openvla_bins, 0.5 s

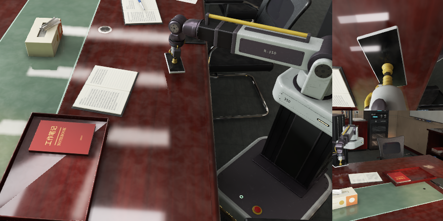R 38 -221 1587, -6 71 70, 99 -5 14, 0. Camera 1000, 6 -71 -70

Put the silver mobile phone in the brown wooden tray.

123 129 118 128 128 128 0
